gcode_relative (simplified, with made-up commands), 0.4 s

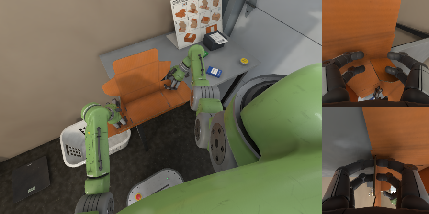R 570 -318 818, 10 63 -77, -99 11 -4, 0, tips 18 -6 129, 18 9 129, -18 8 128, -18 -7 127. L 513 -10 831, 40 -29 -87, 91 0 42, 47, tips 19 31 131, 18 -31 130, -18 -31 131, -18 31 131. Base. Camera 88 -30 1518, 45 -24 -86, -47 -88 0

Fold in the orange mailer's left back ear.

T1 G91 G1 X-0.2 Y-0.3 Z-0.1
T2 G91 G1 X0.2 Y-54.1 Z-0.9 A3.3 B-2.6 C1.5 S46.2
